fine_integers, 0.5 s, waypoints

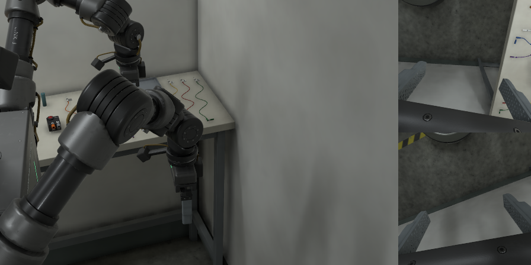R 455 41 208, 0 0 -100, 0 100 0, 110. L 371 460 243, 0 0 -100, 0 100 0, 110. Camera 299 -1111 1175, 14 82 -55, 99 -17 -1
45478,4110,20794,-19,-31406,25,11000,37133,45976,24260,-10,-31406,0,11000

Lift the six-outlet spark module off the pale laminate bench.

45563,4087,14675,-16,-31411,11,11000,37135,45960,18216,-17,-31415,6,11000
